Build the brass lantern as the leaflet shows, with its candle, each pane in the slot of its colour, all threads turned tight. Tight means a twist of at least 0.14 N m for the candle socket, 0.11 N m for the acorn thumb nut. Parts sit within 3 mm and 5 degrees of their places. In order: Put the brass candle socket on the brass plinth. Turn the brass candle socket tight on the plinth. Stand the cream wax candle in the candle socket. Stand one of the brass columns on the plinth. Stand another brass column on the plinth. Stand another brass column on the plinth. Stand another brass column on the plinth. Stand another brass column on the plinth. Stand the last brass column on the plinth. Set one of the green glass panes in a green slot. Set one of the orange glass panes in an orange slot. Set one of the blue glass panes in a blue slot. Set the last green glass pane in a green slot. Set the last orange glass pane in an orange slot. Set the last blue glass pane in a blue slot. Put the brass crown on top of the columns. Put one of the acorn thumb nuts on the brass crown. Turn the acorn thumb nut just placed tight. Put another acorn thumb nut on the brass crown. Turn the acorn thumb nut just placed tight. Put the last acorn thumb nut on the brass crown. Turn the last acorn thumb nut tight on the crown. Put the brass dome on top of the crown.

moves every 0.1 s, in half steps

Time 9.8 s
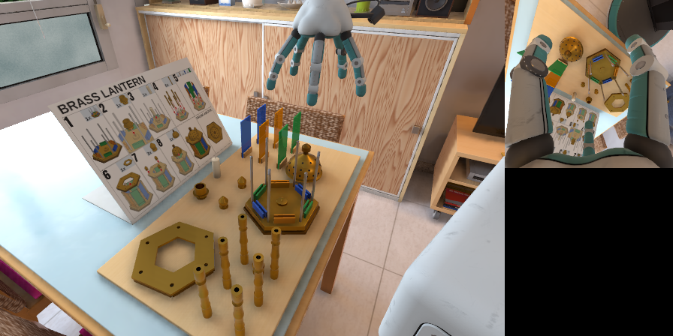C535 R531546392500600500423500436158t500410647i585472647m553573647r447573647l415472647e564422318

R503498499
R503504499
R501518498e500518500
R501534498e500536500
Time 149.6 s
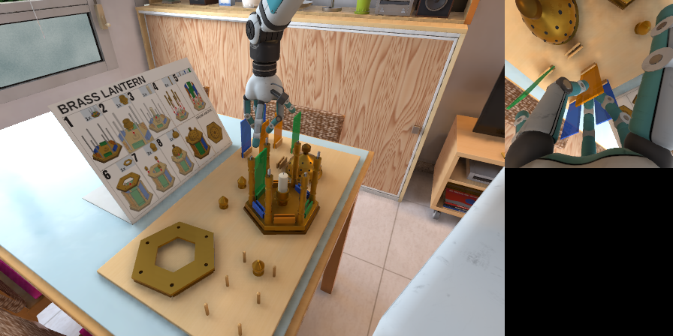C535 R507590429500600500413500550013t500486647i613463629m509512647r491512647l387463629e544470354

R501504498t500506500m496494499r504495499
Rt500506499m495493501r505494501
Rt500502499
Rt500504496i498501502m496496495r504496495l502501502
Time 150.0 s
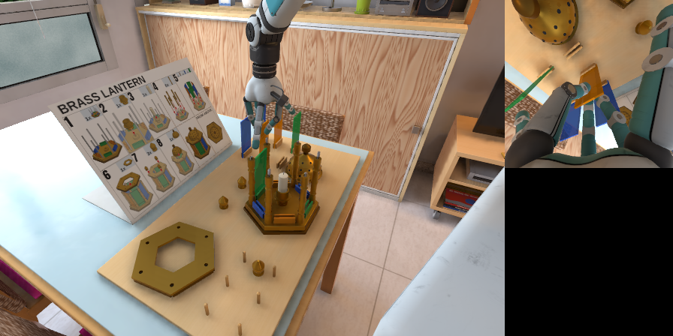C535 R507592429500600500413500550003t500491648i613463629m507508650r493508650l387463629e544471354

Rt500506496i494502505m495495493r505495493l506502505
hold
Rt500505497i494502505l506502505
Rt500504498i494502505r504495496l506502505
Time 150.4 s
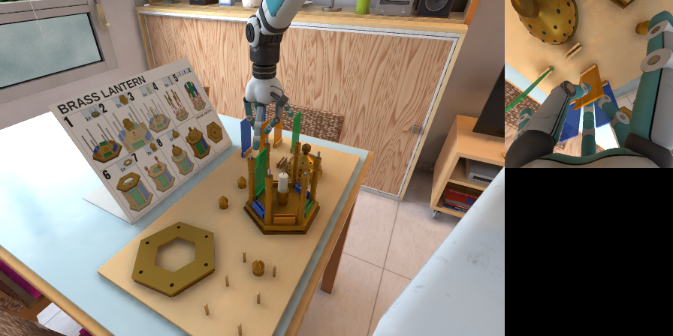C535 R507592429500600500413500550003t500492646i607465634m506508648r494508648l393465634e544471354

R503494499i494502505l506502505
R503482499i494502504l506502504
R503468495500502500500i495502504r505494496l506502504
R507450474500520500500
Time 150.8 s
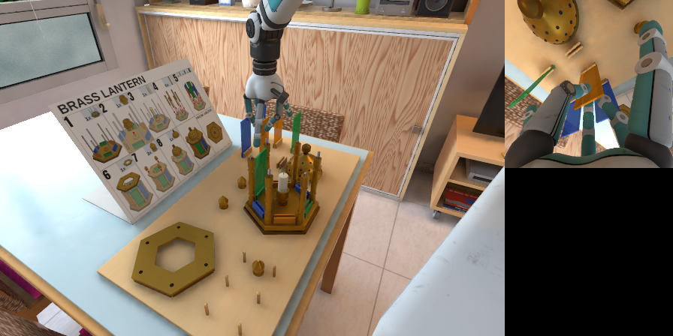C535 R507589429500600500414500550003t500492646i600468640m506508648r493508647l401468640e545469353

R513436450500542500500i497501502m496495496r505495496l505502503
R519430428500562500500i501499499
R522432414499576502500l503501502
R524434410497582501500i500500499l502500501
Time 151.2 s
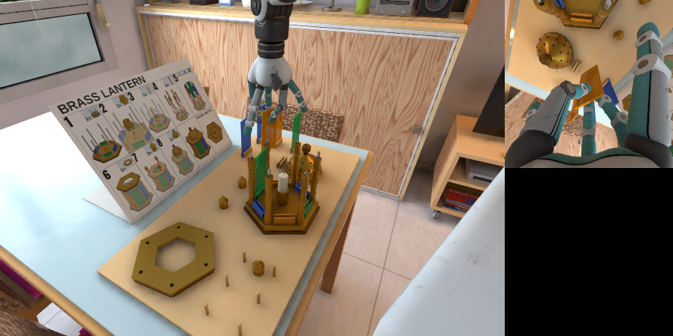C535 R510577418500600501436499577003t500492646i599468641m506508647r494508647l405469642e549453341

R524436410498582499500
R522440414498576499500i497501501
R522448423498564499500i495501503
R514478449498538499500
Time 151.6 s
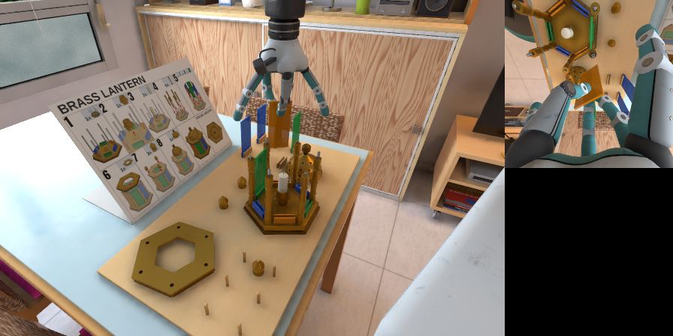C535 R515563397500600501493499600003t500492646i596469641m506508647r494508647l407469643e556441324

R506508476498516499500
R503514495
hold
R503498499
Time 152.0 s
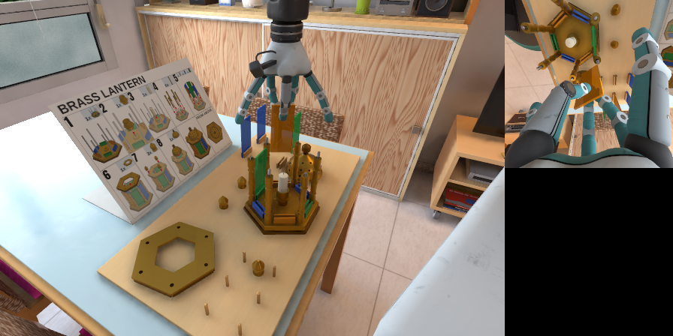C535 R516564395501600500500500600003t500492646i593469643m506508647r494508647l407469643e556440324

hold
hold
R500500491
R501502482500498500500
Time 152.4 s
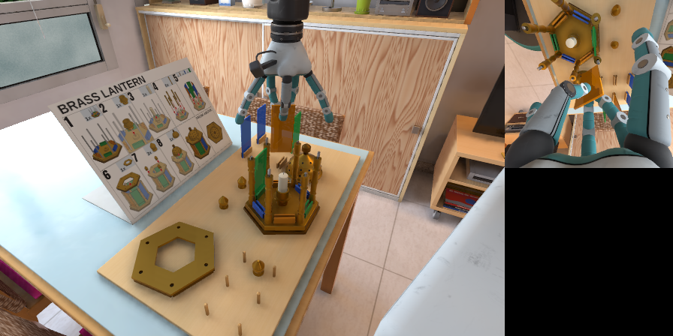C535 R516564394500600500500500600003t500492646i593469643m506508647r494508647l407469643e556440323

R501502478
R502502480
R503510486
R502518492
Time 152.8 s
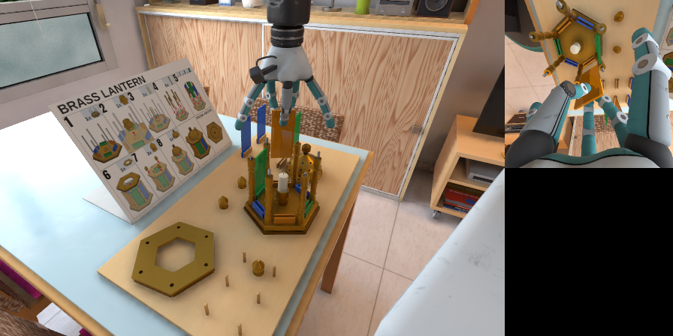C535 R516566390501600500499500600003t500492646i593469643m506508647r494508647l407469643e556439322

R502514496
hold
hold
hold
hold
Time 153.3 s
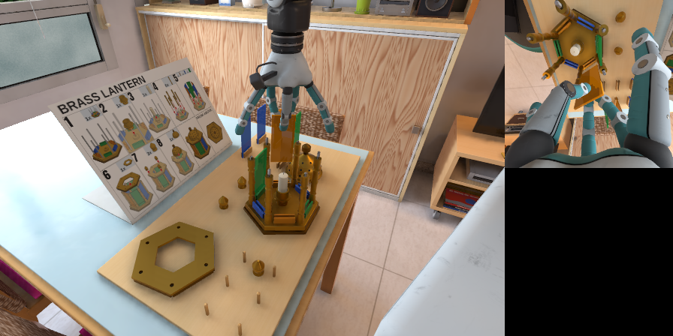C535 R516568389501600500499500600003t500492646i593469643m506508647r494508647l407469643e556440322

R501506498
R501516498
R503528499r504494496
R503538499
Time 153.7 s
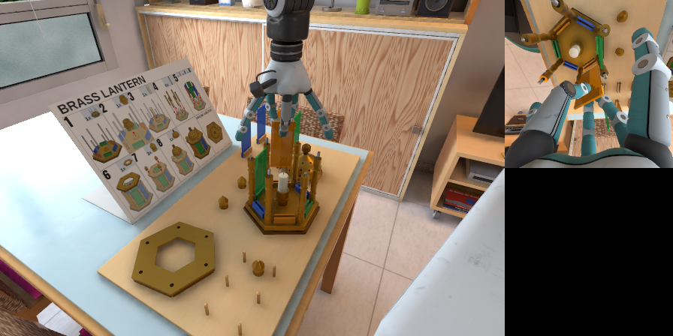C535 R516572389501600500499500600003t500492646i593469643m506508647r494508647l407469643e555441324

R503542499
R501542498
R503534499
R503526499
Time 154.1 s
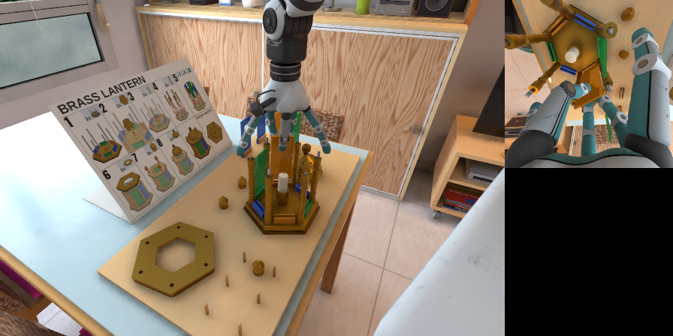C535 R516581389501600500499500600003t500491646i593469643m506508647r493508647l407469643e552444329

R503520499
R501518498
hold
hold
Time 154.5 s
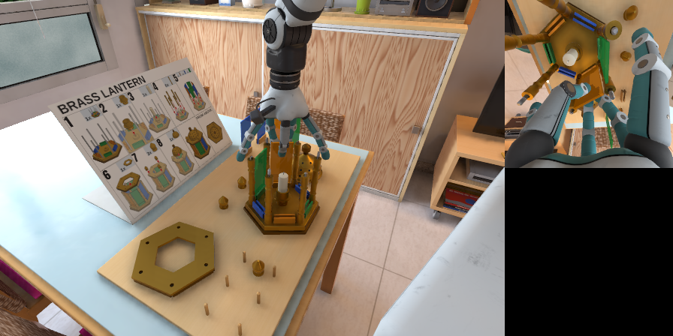C535 R516584389501600500499500600003t500491646i593469643m506508647r493508647l407469643e551446331

R503498499
hold
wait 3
R501504503497500501500
R502510505495500502500t500502499m497496497r504495497
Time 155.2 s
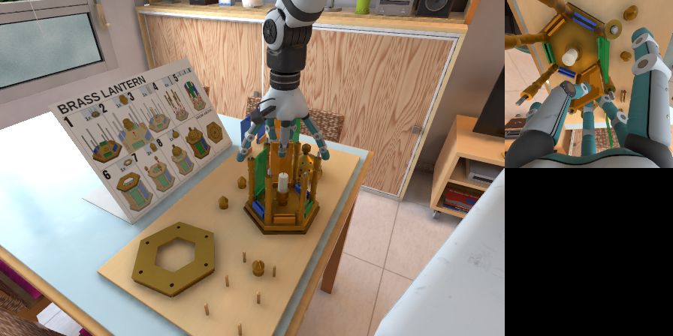C535 R516585390500600499499501600003t500491646i593469643m506508647r493508647l407469643e550446331

R502510505495502502500t500501500m499499499r501498499
R504506502t500499500m500501500r500501500
R503502499500500500500m500501500r500501500
Rm500501500r499501500
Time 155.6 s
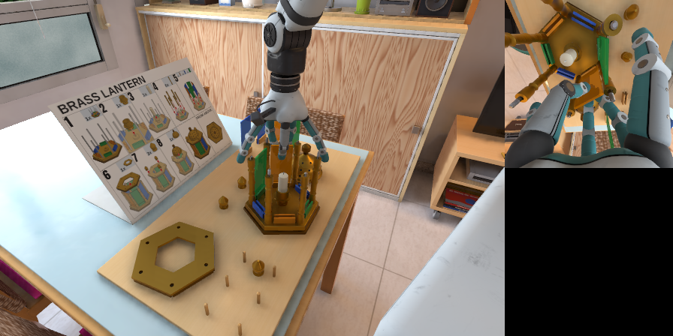C535 R516586390500600497500503600006t500490647i593469643m507509648r493509648l407469643e550448333

Rt500499500m501501500
Rt500497500m502502500r498502500
Rt500495499i507498496m502504499r498504499l494498496
Rt500496500i513496492m502503499l488496492
Ri513496491m501502499l486496490
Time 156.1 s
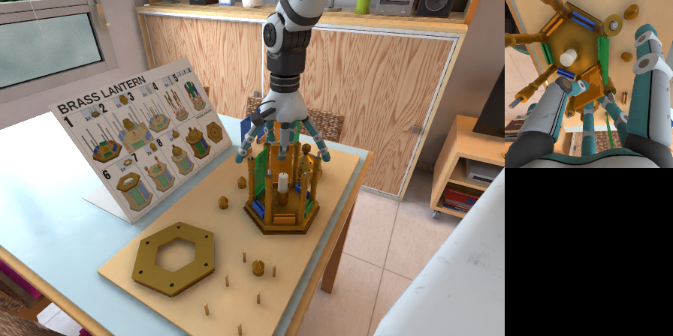C535 R516587390500600497500503600012t500486646i597468642m509511647r491511647l404468641e550448333

R503494499i510497493r500501500l488496491
R503478499i507498494l492498494
R501458503500502500500i508498493l495499496
R494434515500516500500
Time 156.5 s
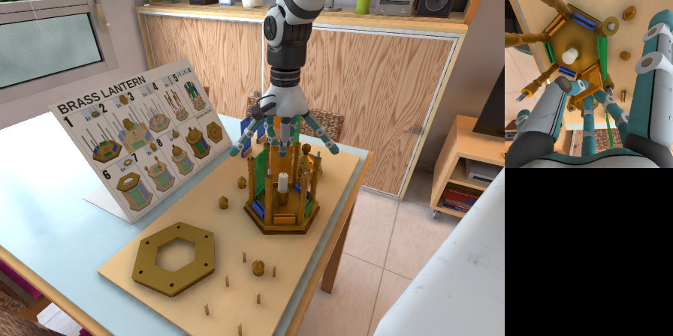C535 R516582390500600497500503600015t500485647i610464632m510513646r491513647l389464631e551446331

R488422530500534500500i503499497l499499499
R479442550501560498500
R472472564501582498500
R469492570501592498500i502499498
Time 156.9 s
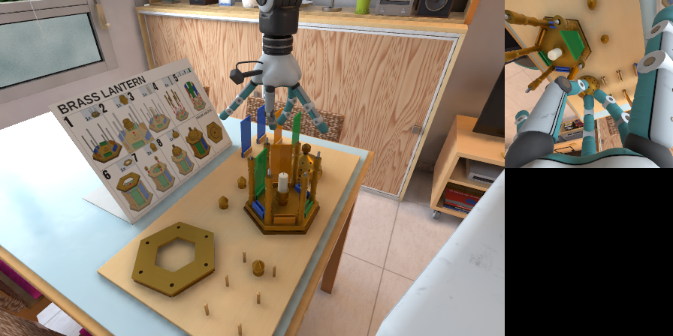C535 R511571400500600498541502591015t500485647i611464631m510513646r491513647l387463629e551446332

R471496566501592498500
R471496562501592498500
R471496562503594499500i500500499
R473498563503594499500
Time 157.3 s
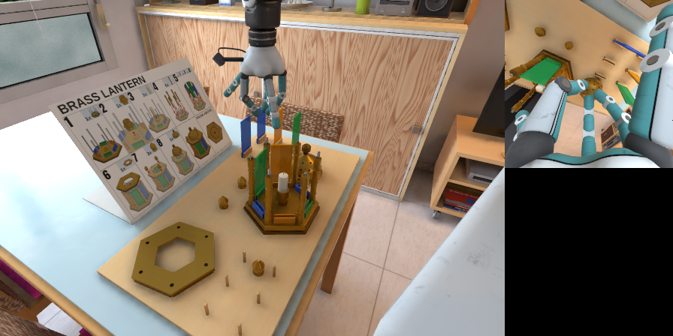C535 R504570415500600498590501544015t500485647i613463629m510513646r491513647l388463629e547454340

R473498563503594499500
R469498565503594499500
R468502567503590499500i500500501
R470524563502578501500
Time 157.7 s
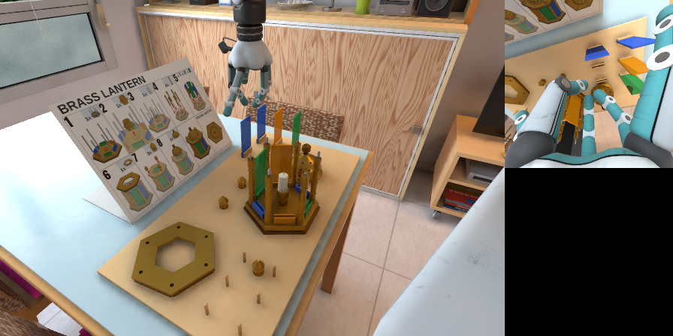C535 R498570429500600499597499477015t500485647i613463629m510513646r491513647l388463629e543465348

R474548556502560501500i500500501
R486556534502532501500
R496548511502510501500
R501526498i501500499
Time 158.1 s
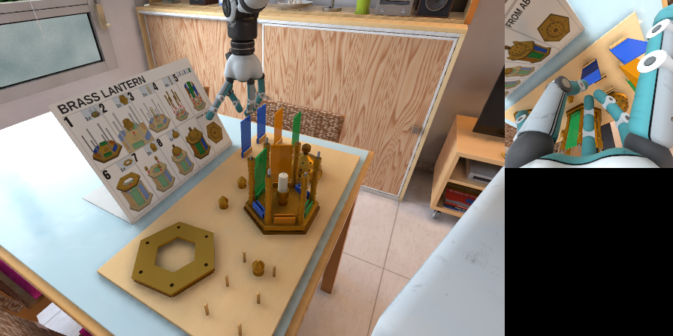C535 R494581437500600499587500450015t500485647i611464630m510513646r491513647l388463629e539477355

R502508496502500501500
hold
Ri502499498
hold
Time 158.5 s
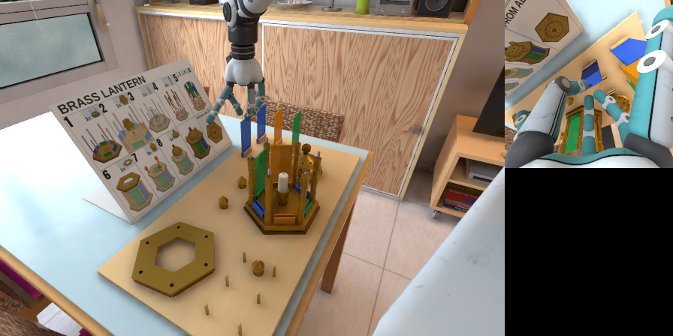C535 R494582437500600500587500450015t500485647i612464630m510513646r491513647l388463629e539477355

hold
R503508499i501500499
R503522499500498500500
R503538499
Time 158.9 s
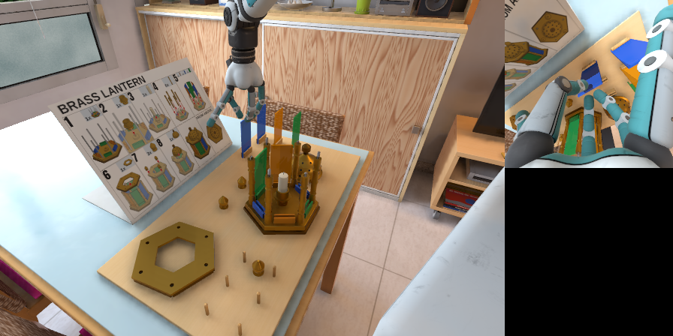C535 R494585437500600500587500451015t500485647i612464630m510513646r491513647l388463629e539478356

R503542499t500502500m499499500r501498500
R503530499t500505500m497497500r503496500
R503514499t500505500r503496500
Rt500505500m497496500r503495500
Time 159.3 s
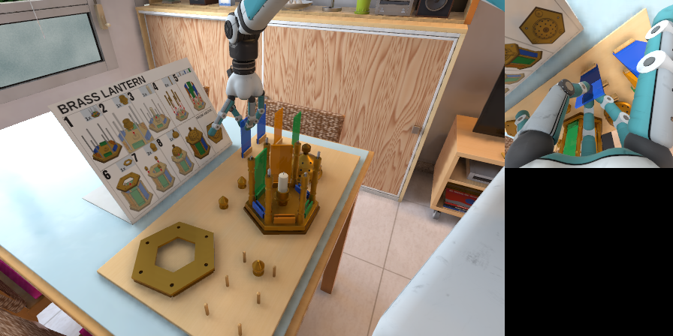C535 R494592437500600500587500451007t500489647i611464631m508510647r493510647l388463629e538482357

R502500496t500505500m497496500r504495500
Rt500505500m497496500r505494501
Rt500500499m496495501r501499499
Rt500504497i501500499m497497497r504495495
